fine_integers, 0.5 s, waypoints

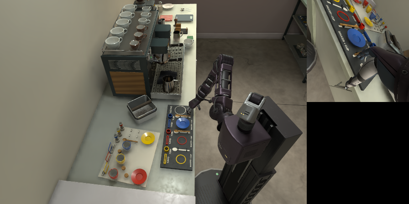R 77 -450 0, -7 -1 -100, 99 12 -7, 77, tips 13 -5 105, 19 84 105, 5 84 105, -8 34 56, -18 33 50. Base. Camera 539 436 1208, -12 -66 -74, -96 27 -8
7669,-45021,-34,-20529,-23117,807,7689,1254,-548,10456,1943,8371,10507,532,8431,10526,-835,3354,5566,-1788,3262,5020,0,0,0

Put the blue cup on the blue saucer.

10030,-44351,3644,-20526,-23114,797,7690,1248,-564,10419,1949,8376,10504,538,8380,10532,-868,3349,5510,-1782,3255,4965,-43,-10,-4
